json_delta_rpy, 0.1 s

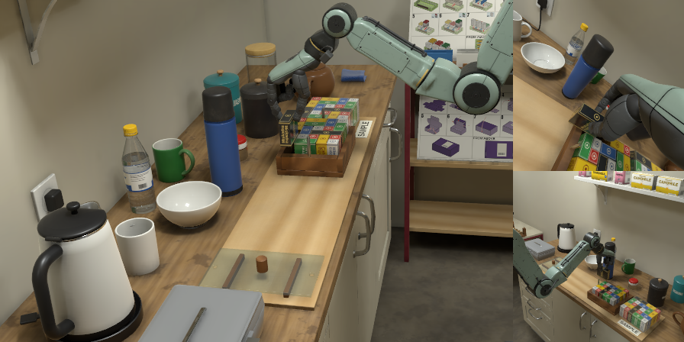R 661 -146 174, 4 -1 -100, 97 -23 5, 11, tips 19 34 149, 21 75 151, 9 53 77, -14 51 68. Camera 598 1454 776, 9 -90 -42, -99 -5 -9

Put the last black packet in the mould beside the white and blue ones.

{"arm": {"position": {"x": -0.7, "y": -17.8, "z": -0.8}, "rotation": {"roll": 0.0, "pitch": 0.0, "yaw": 0.3}, "grip": 0.00}}
